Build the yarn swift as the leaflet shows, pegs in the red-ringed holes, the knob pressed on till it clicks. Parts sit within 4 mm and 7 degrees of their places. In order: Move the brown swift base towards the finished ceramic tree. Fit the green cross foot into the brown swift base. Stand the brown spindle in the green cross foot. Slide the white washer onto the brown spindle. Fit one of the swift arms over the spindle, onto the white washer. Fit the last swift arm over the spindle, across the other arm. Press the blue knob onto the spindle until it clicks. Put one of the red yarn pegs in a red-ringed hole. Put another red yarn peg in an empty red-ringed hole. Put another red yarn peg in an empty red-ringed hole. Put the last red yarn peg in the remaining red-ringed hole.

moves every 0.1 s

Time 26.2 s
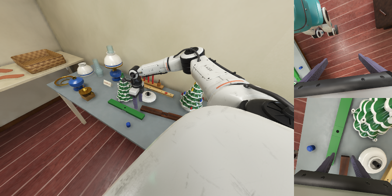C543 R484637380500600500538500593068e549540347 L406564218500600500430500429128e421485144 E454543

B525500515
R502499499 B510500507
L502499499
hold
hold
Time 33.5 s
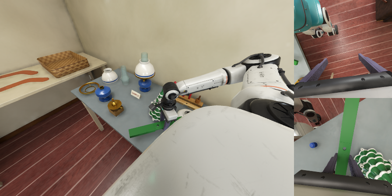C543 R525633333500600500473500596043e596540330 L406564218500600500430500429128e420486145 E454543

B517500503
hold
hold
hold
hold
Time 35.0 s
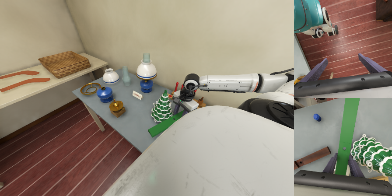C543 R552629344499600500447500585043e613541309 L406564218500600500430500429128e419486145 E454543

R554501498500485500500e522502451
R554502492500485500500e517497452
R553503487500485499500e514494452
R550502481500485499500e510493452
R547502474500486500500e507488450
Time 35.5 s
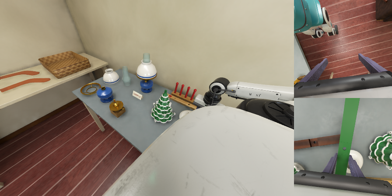C543 R578631338500600500427500568043e622540282 L406564218500600500430500429128e419486145 E454543

R542503466500486500500e502471456
R536504461500485500500e497457466
R528510464500486499500e495457479
R521518471499489499500e495469497
R512520484499493500500e497482511
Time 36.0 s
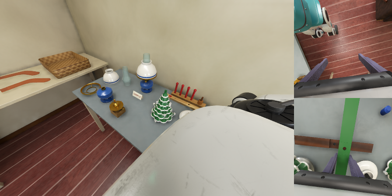C543 R597637319500600500412500547043e621522266 L406564218500600500430500429128e419486145 E454543

R504518495499497500500e499491519
R500511499499499500500e500497515
Re500499506
hold
R500499500
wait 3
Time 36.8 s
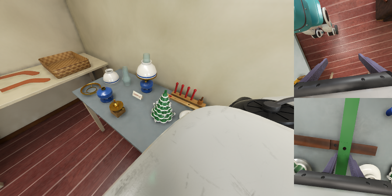C543 R597641318500600500411500545043e621520272 L406564218500600500430500429128e419486145 E454543

R510502494e498492500
R519504489500499500500e496484502
R521506488e495484507
R516507490e496489510
R509507494e497494513
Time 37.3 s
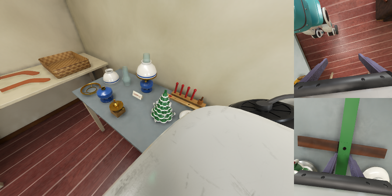C543 R605644314500600500410500544043e619514274 L406564218500600500430500429128e419486145 E454543

R503506498e499497511
R500505500e499498512
R500503500e498497511
R501502500e497496511
R502500500e497496509
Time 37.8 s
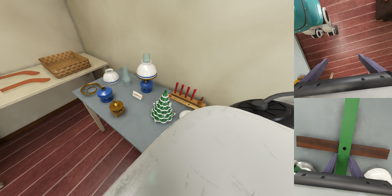C543 R606646314500600500410500544043e618512280 L406564218500600500430500429128e419486145 E454543

R503500501e497496509
R503501501e497496510
R502500501
R502499501
R501501501
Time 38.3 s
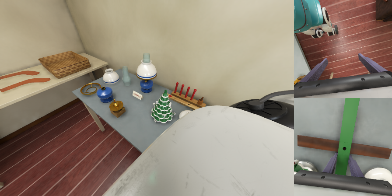C543 R607646314500600500410500545043e617511283 L406564218500600500430500429128e419486145 E454543

R500502500
hold
R499500500
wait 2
R500501500
R500503500
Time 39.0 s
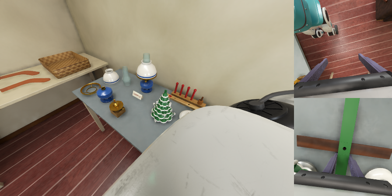C543 R607647314500600500410500544043e617512284 L406564218500600500430500429128e419486145 E454543

R500503500
R500503500
hold
R498501499
R497500499
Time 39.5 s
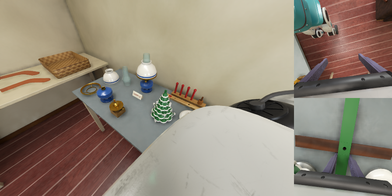C543 R607649314500600500410500544044e618513285 L406564218500600500430500429128e419486145 E454543

R497500498
R497500498
R497500498
R498501499
R499503499
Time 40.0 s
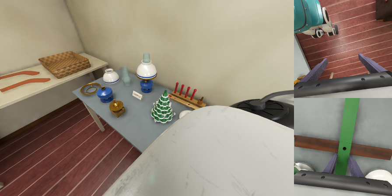C543 R606649314500600500410500544043e618513285 L406564218500600500430500429128e419486145 E454543

hold
hold
hold
R500501500
R500502500
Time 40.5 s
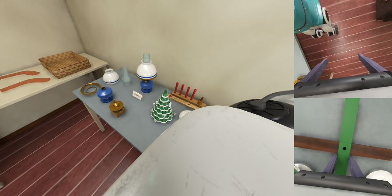C543 R606650314500600500410500544043e618514285 L406564218500600500430500429128e419486145 E454543

R500503500
R500502500500500500520
hold
hold
hold
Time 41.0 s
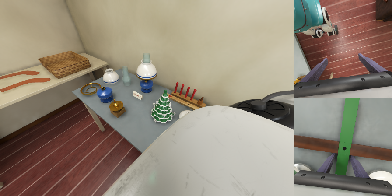C543 R606651314500600500410500544063e618514286 L406564218500600500430500429128e419486145 E454543

R500500500
hold
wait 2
R500488500
R500475502500500500494
R499468514500501500500
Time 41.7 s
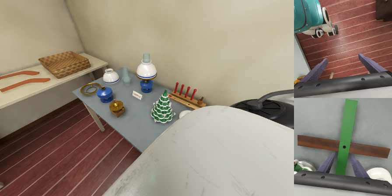C543 R606644315500600500411500545063e617510284 L406564218500600500430500429128e419486145 E454543

R499468529500503500500
R499473540500504500500
R499480547500503500500
R499484550500503500500
R499485550500504501500
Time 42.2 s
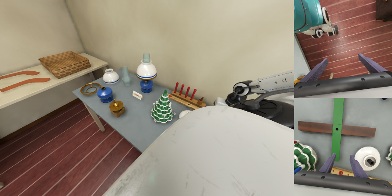C543 R605631338500600500414500550057e615508287 L406564218500600500430500429128e419486145 E454543

R499485550501504500500
R499485550501504500500
R499485550500503500500
R499485551500503500500
R500485550501504500500e495519526
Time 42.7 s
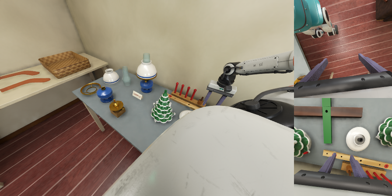C543 R605622366500600499417500556057e613515301 L406564218500600500430500429128e419486145 E454543

R500485549501504499500
R500486546501503499500
R499489540500502499500
R500491530501502500500
R500494521501502500500
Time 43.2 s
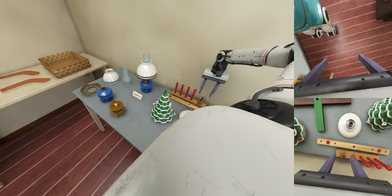C543 R605616386500600500420500560057e608525315 L406564218500600500430500429128e419486145 E454543

R501497511
hold
R500500500
hold
hold
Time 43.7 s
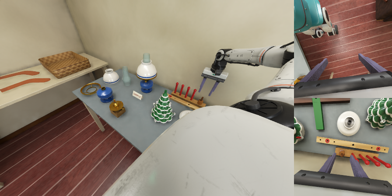C543 R605616388500600500421500561057e607526317 L406564218500600500430500429128e419486145 E454543

R505510505
R510521509
R509533509
R506540506
R502542503
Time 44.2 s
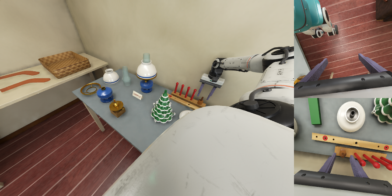C543 R608631392500600500421500561057e603532323 L406564218500600500430500429128e419486145 E454543

R501539501
R501531500
R500522500
R500512500
hold
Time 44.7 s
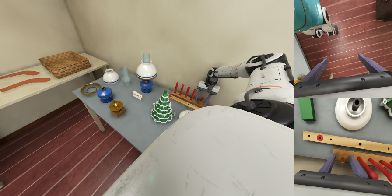C543 R608644392500600500421500561057e599539327 L406564218500600500430500429128e419486145 E454543

hold
R500499500500500500460
R500499500500500500460
R500500500500500500460
R500500500500500500460
R500500500500500500490
R500500500500500500490
R500500500500500500490
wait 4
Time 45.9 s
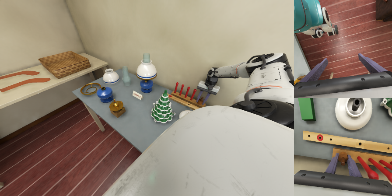C543 R608644392500600500421500561035e599538327 L406564218500600500430500429128e419486145 E454543

R500487500
R498474498500501500500
R489467489500506500500
R477467479500511500500
R469473471500514500500e518475474
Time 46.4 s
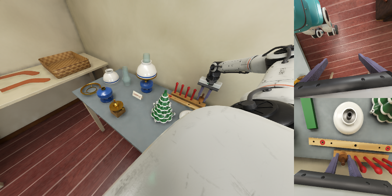C543 R603631387501600501426500567035e605529320 L406564218500600500430500429128e419486145 E454543

R464481467499514501500e513478477
R461486465499514501500e508479482
R461488464499514501500e506480483
R461488464499514501500e505483484
R462488464499514501500e503485487
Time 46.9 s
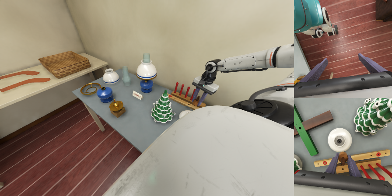C543 R583622369500600501446499584035e610517309 L406564218500600500430500429128e419486145 E454543

R464489467499513501500e502488490
R468490471499512500500
R476493477499509500500
R484495485499506501500
R491497493500503501500
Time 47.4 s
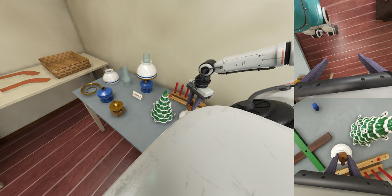C543 R568617355500600500463500593035e610513306 L406565218500600500430500429128e419486145 E454543

hold
hold
hold
B499500497
B498500490
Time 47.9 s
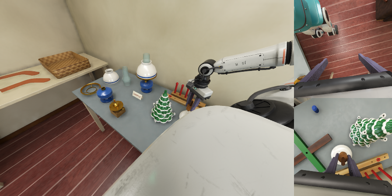C543 R567617354500600500464500593035e611512305 L406564218500600500430500429128e419486145 E454543

B498500479
R501500499 B497500467
R501501499500501500500 L500500501 B495500456
B494500447
R501500500 B493501439
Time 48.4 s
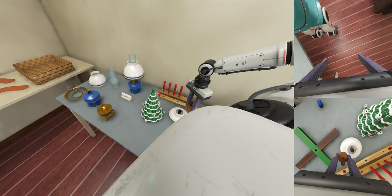C543 R567617354500600501465500594035e610512305 L406564218500600500430500429128e419486145 E454543

R501499500 L500500501 B493501433
B492500428
B492500424
B492501422
B492501422
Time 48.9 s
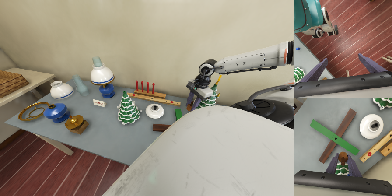C543 R568617354500600500465499594035e610512305 L406564219500600500430500429128e419485146 E454543

B492501424
B492500428
B493500433
B493500439
B494501447
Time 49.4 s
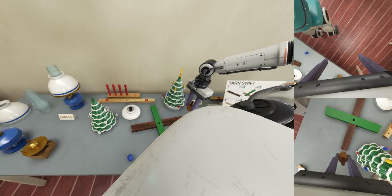C543 R568617354500600501465499594035e612512302 L406564219500600500430500429128e418485148 E454543

B495500457
R499500500 L500500499 B497500467
B498500478
B499500490
R499500500 L499500499
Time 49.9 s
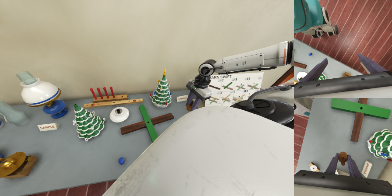C543 R567617354500600501465499594035e610512305 L406564218500600500430500429128e419485145 E454543

hold
hold
hold
R487501498500503500500
R472501497500507500500
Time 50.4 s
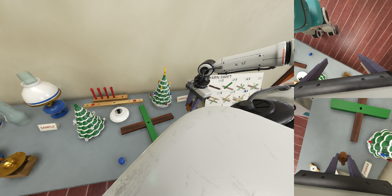C543 R565617354500600501466499594035e610513306 L406564218500600500430500429128e419486145 E454543

R459502495500510500500
R451503494500512500500
R446503494500513501500
R446503494500514501500
R446502494500514500500
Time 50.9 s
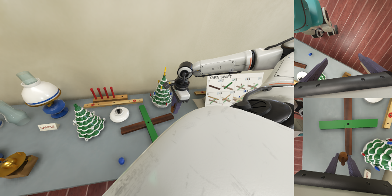C543 R539619351500600500488500599035e603526321 L406564218500600500430500429128e419486145 E454543

R446502494500513500500
R446504494500513501500
R447506494500514501500
R454512494500513500500
R463518496500511500500e467530514
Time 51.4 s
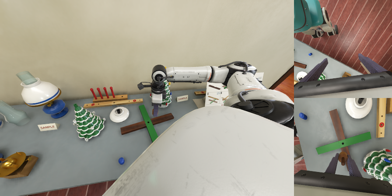C543 R513621348500600500511500599035e585551337 L406564218500600500430500429128e419486145 E454543

R479521497501507501500
R493519499
R500512499
hold
hold
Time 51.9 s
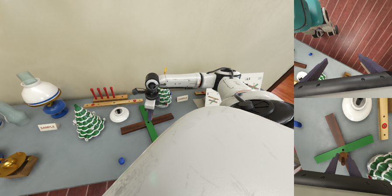C543 R505630347499600501519499598035e580556338 L406565218500600500430500429128e419486145 E454543

hold
hold
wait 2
R496509501
R493518501
R493521501
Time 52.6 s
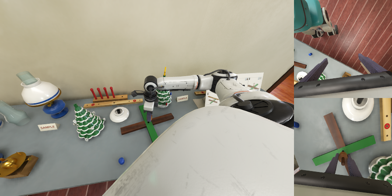C543 R504635347500600500519500598035e579559338 L406565218500600500430500429128e419486145 E454543

R495518501500500500500
R498512500
R500508500
R500505500
R500504500
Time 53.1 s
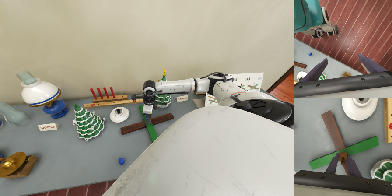C543 R503640348500600500519500598035e577562338 L406565218500600500430500429128e419486145 E454543

R500503500
R500503500
R500502500
hold
hold
R500504500
